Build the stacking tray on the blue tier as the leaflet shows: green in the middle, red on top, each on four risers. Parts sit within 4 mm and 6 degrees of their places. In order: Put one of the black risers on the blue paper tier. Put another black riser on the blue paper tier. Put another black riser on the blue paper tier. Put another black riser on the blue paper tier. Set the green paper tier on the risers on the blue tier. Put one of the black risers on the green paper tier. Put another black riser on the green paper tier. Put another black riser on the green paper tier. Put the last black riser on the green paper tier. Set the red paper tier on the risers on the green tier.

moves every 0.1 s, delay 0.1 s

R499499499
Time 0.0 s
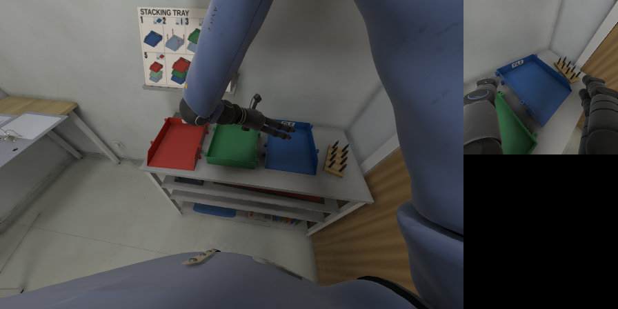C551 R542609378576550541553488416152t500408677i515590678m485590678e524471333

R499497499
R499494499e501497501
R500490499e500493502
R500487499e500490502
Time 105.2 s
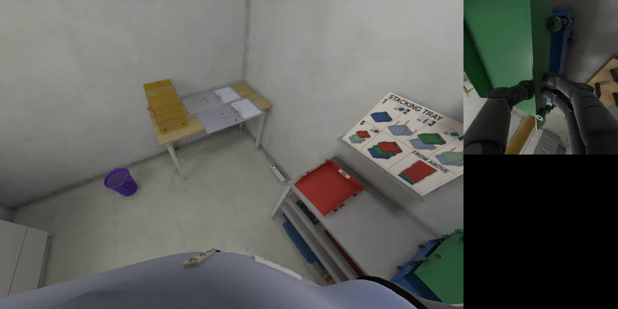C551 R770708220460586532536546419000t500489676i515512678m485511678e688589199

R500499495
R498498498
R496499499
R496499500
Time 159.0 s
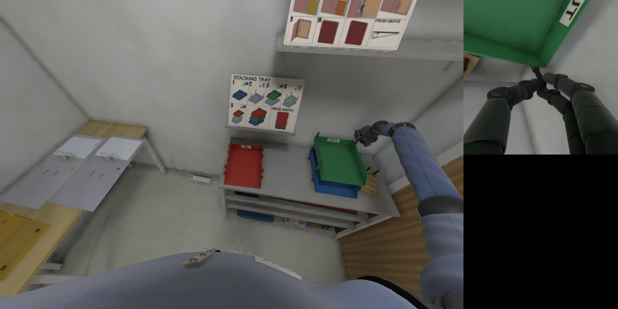C551 R721695436536580548474459588000t500488676i515513678m485503675e661624285

Rt500498500i500502500m500502500
Rt500497500i500503500m500503500
Rt500496500i500503499m500505500
Rt500492500i500507499m500511501
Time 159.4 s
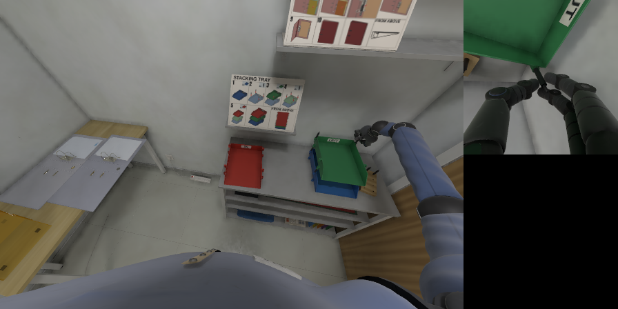C551 R721695436536580548474459588003t500485676i515516679m485505675e661624285

Rt500491500m500514502
Ri500505500m500513503
hold
Rm500505501
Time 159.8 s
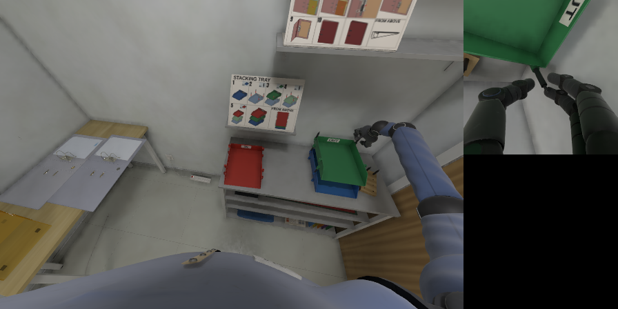C551 R721695436536580548474459588021t500477676i515522678m485519677e661624285

hold
hold
R498489498
R498480495
R502474489
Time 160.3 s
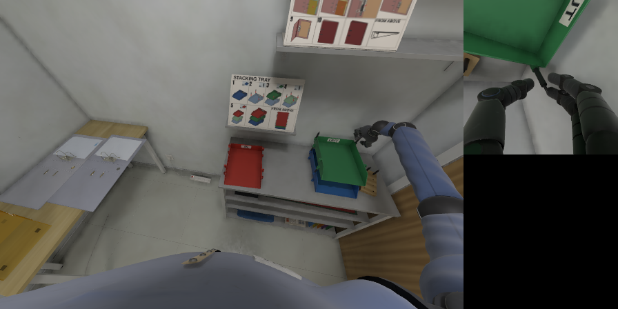C551 R721694436536580548474459588024t500476676i515522678m485522678e661623285

R507473481
R516482471e514492482
R522498464499500500500e514493478
R524510463498501501500
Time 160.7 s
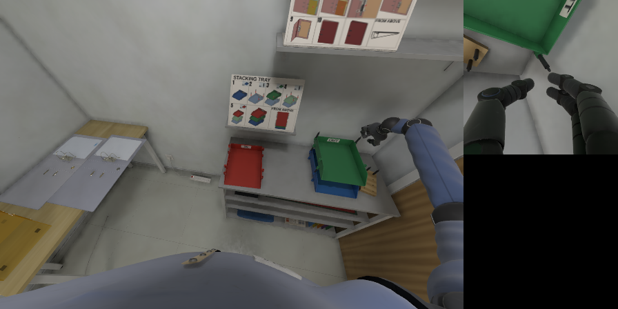C551 R725685429536580548474459588024t500476676i515522678m485522678e667621277

R522519465498502501500
R520526468498503500500
R519528471498503500500
R518529472497503500500
